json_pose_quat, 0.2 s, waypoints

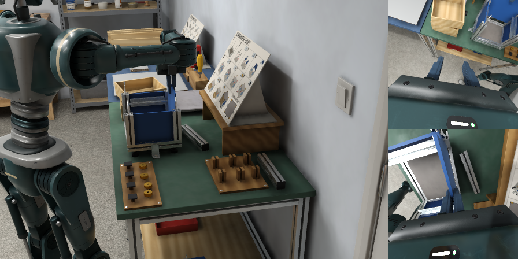R 524 -183 1036, 0 0 -100, 71 -71 0, 5. L 354 323 1150, 50 -41 -76, -64 -77 0, 46. Base. Camera -870 -1246 1641, 75 52 -41, 56 -83 -2
{"right": {"position": [0.524, -0.183, 1.036], "rotation": [0.001, -0.924, -0.382, 0.000], "gripper": 0.005}, "left": {"position": [0.354, 0.323, 1.150], "rotation": [0.115, 0.882, -0.322, 0.323], "gripper": 0.046}, "base": [0.000, 0.000, 0.000]}

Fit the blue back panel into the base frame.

{"right": {"position": [0.524, -0.183, 1.014], "rotation": [0.001, -0.924, -0.383, 0.000], "gripper": 0.000}, "left": {"position": [0.354, 0.323, 1.151]}}
